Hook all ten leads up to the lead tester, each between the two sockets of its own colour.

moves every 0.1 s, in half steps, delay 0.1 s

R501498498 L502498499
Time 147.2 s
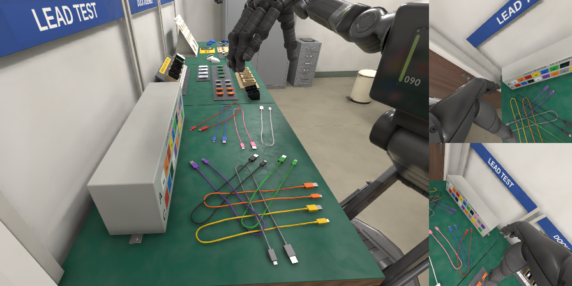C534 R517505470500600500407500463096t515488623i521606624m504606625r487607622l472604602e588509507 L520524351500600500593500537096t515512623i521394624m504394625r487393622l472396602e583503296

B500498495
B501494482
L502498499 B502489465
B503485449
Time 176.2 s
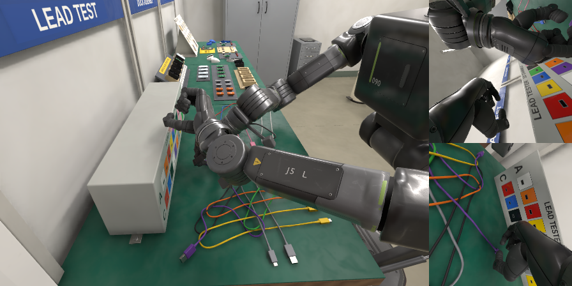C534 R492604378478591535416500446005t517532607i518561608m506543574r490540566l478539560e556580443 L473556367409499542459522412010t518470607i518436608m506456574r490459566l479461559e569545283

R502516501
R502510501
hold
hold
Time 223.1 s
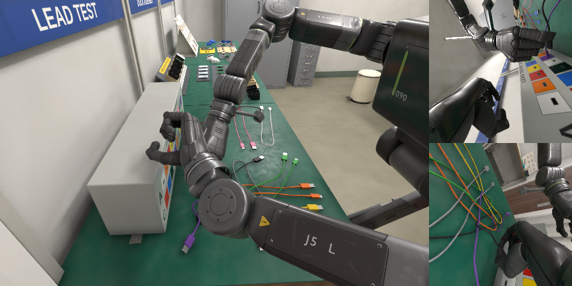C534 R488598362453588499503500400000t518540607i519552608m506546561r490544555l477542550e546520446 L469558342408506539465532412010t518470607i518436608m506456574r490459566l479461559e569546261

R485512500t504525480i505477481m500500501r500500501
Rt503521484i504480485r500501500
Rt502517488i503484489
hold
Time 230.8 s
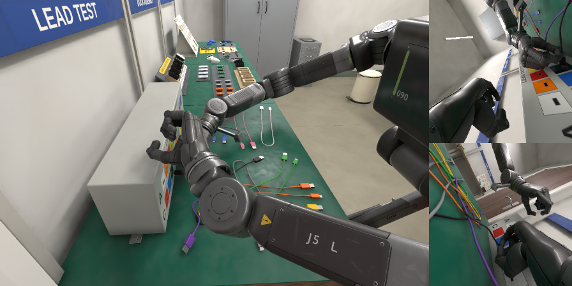C534 R476599360447569451504444417000t518542606i519553607m506546562r490544556l477542551e557572453 L469557342408506539465532412010t518470607i518436608m506456574r490459566l479461559e569546261

Rt505528474
hold
R483494507498502501500
R483492507492502500500
R483492505486502502500
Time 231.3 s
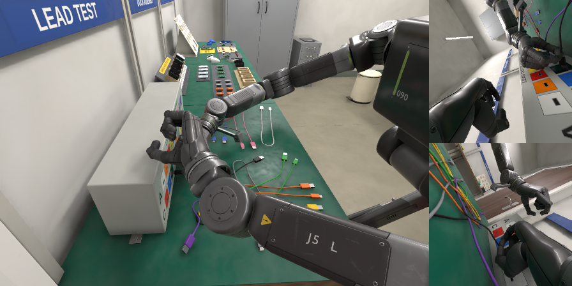C534 R476599360447569450504443418000t518542606i519553607m506546562r490544556l477542551e557572453 L469557342408506539465532412010t518470607i518436608m506456574r490459566l479461559e569546261

R481494506484504501500
R481496508488504502500
R481498514
R482500516e496492501
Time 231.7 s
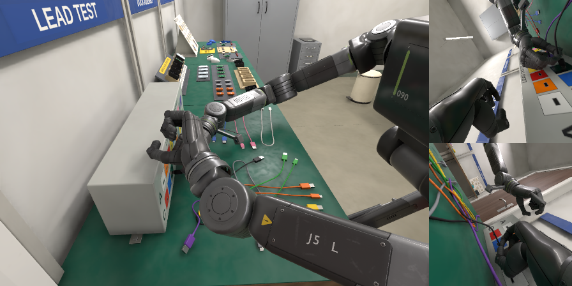C534 R476598359447564444504436423000t518542606i519554607m506546562r490544556l477542551e559577451 L470557342408506539465532412010t518470607i518436608m506456574r490459566l479461559e569546261

R481502512504504501500e490484503
R482500510506504500500e489484499
hold
R482498510502502501500
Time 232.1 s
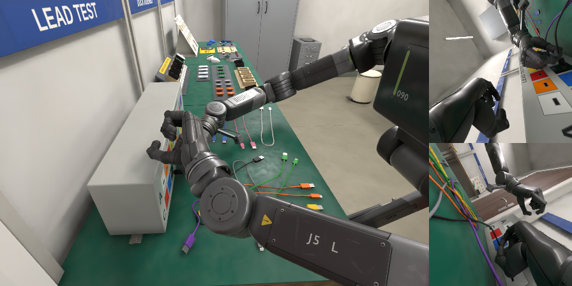C534 R476598360447565446503438422000t518542606i519554607m506546562r490544556l477542551e559576452 L469557342408506539465532412010t518470607i518436608m506456574r490459566l479461559e569546261

hold
hold
hold
hold
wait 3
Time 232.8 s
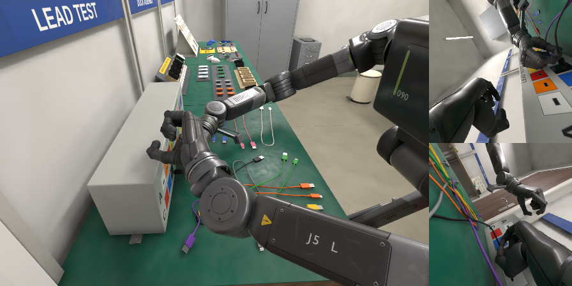C534 R476598360447565446504438421000t518542606i519553607m506546562r490544556l477542551e559575452 L469557342408506539465532412010t518470607i518436608m506456574r490459566l479461559e569546261

hold
hold
hold
hold
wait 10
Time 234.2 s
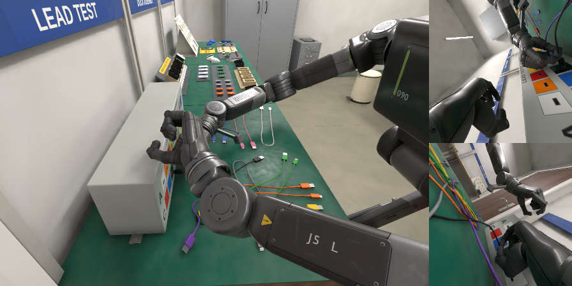C534 R476598360447565446504438421000t518542606i519553607m506546562r490544556l477542551e559575452 L469557342408506539465532412010t518470607i518436608m506456574r490459566l479461559e569546261

hold
hold
hold
hold
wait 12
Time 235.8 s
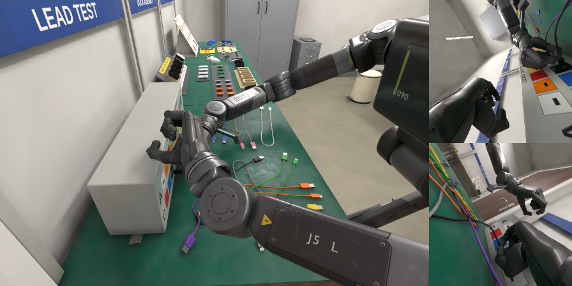C534 R476598360447565446504438421000t518543606i519553607m506546562r490544556l477542551e559575452 L469557342408506539465532412010t518470607i518436608m506456574r490459566l479461559e569546261

hold
hold
hold
hold
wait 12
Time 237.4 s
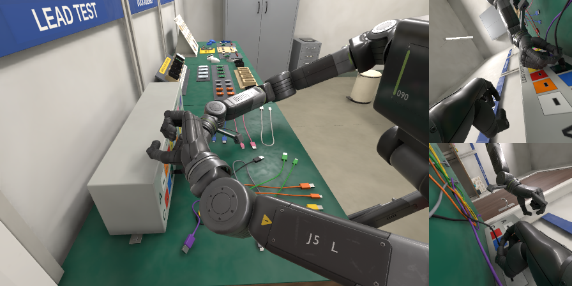C534 R476598360447565446504438421000t518543606i519553607m506546562r490544556l477542551e559575452 L469557342408506539465532412010t518470607i518436608m506456574r490459566l479461559e569546261

R486500508502504501500
R490500507504504501500
R494500506511502501500
R497500505519502501500
R499498504528502502500
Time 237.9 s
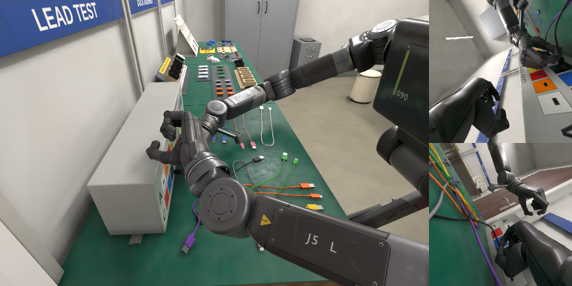C534 R476599360446567449503441419000t518543606i519553607m506546562r490544556l477542551e558573453 L469557342408506539465532412010t518470607i518436608m506456574r490459566l479461559e569546261

R499496502534500502500
R499496502538500501500
R499498502540500500500e459386487
R498496501540502502500
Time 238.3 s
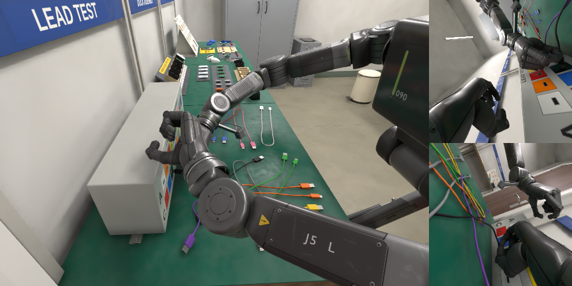C534 R476599360446576464504460409000t518543606i519553607m506546562r490544556l477542551e552559455 L469557342408506539465532412010t518470607i518436608m506456574r490459566l479461559e569546261

R498496501540502502500
R499496502538502501500
R499496502538500501500
R499496502540500500500
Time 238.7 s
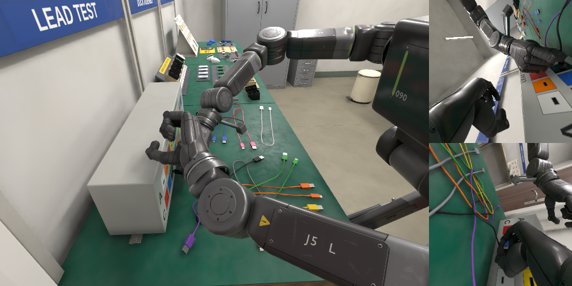C534 R476600361445582485504485401000t518543606i519553607m506546562r490544556l477542551e546537449 L469557342408506539465532412010t518470607i518436608m506456574r490459566l479461559e569546261

R498496501540500502500
R499496502540502502500
R499498502540502502500e497470442
R499498502540502502500e497492449
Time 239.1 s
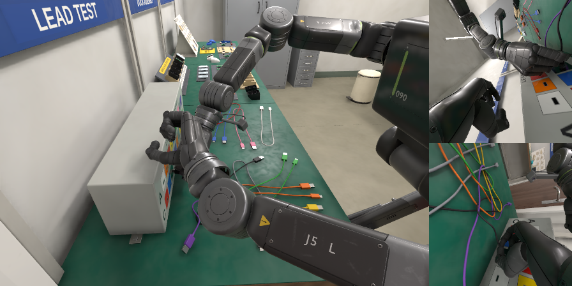C534 R476600361444582507504511401000t518543606i519553608m506546562r490544556l477542551e544524437 L469557342408506539465532412010t518470607i518436608m506456574r490459566l479461559e569546261

R498498501539500503500
R498498501538500501500e497510449
R499496502536500502500
R499498502525502501500
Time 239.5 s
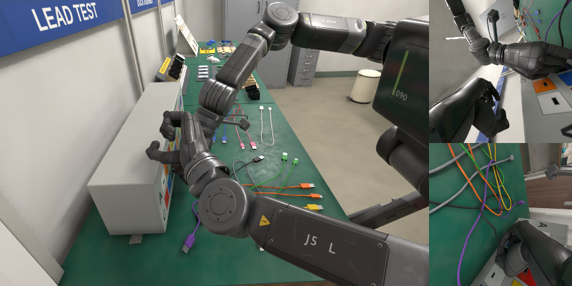C534 R476600361443577528504537407000t518543606i519553608m506546562r490544556l477542551e543522427 L469557342408506539465532412010t518470607i518436608m506456574r490459566l479461559e569546261

hold
hold
R498496507
hold
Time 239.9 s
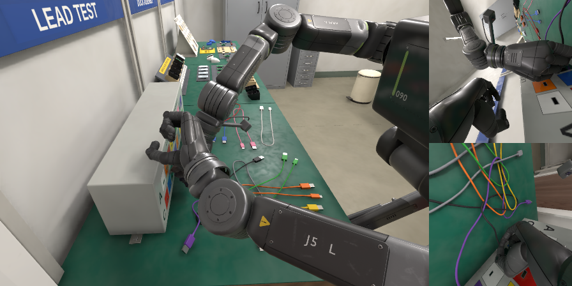C534 R476600361443574537503547412000t518543606i519553608m506546562r490544556l477542551e543523422 L469557342408506539465532412010t518470607i518436608m506456574r490459566l479461559e569546261

hold
hold
hold
R501496504e500508506
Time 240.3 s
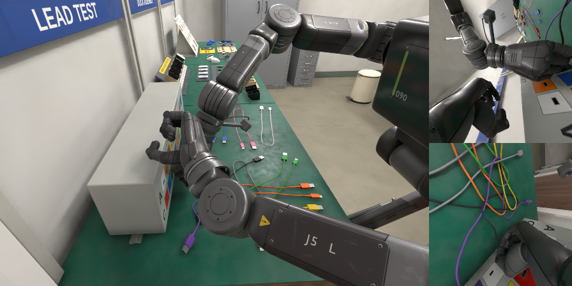C534 R476600362443573537503547412000t518543606i519553608m506546562r490544556l477542551e543523422 L469557342408506539465532412010t518470607i518436608m506456574r490459566l479461559e569546261

R506496505498500501500e498514515
R506496506488500502500e496522535
R508496506477500501500t505527475i507472476
R506498505466500500500t504524479i506475480m500500499r500500499l501500499
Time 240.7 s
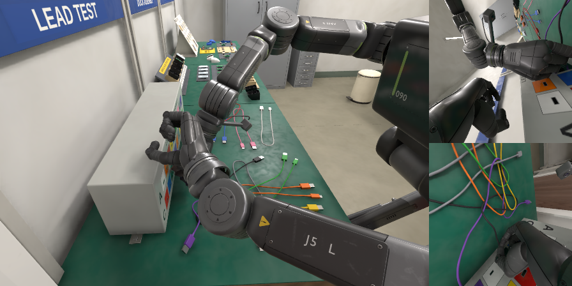C534 R477600362443574535503545411000t518543607i519553608m506546562r490544556l477542551e543525426 L469557342408506539465532412010t518470607i518436608m506456574r490459566l479461559e569546261

R503494503464500498500t503521483i505478484m500500498r500501498l500501498
R503496503468500499500t502517487i504481487
R503498503475500499500t502515489i504484489l501500500
Rm500500501r500500501l501499501
